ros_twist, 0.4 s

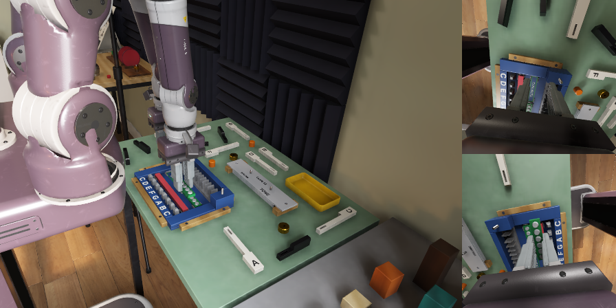R 284 -78 82, 1 -2 -100, -100 -1 -1, 17. L 325 94 80, 0 -1 -100, 100 1 0, 36. Base. Camera 16 -668 541, 48 71 -50, 84 -54 5

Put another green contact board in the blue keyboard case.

right_twist: {linear: {x: 0.064, y: 0.241, z: -0.018}, angular: {x: 0.00, y: 0.00, z: 0.00}}
right_gripper: {position: 0.011}
left_twist: {linear: {x: 0.088, y: 0.264, z: -0.002}, angular: {x: 0.00, y: 0.00, z: 0.00}}
left_gripper: {position: 0.036}
cmd_vel: {linear: {x: 0.000, y: 0.000}, angular: {z: 0.000}}
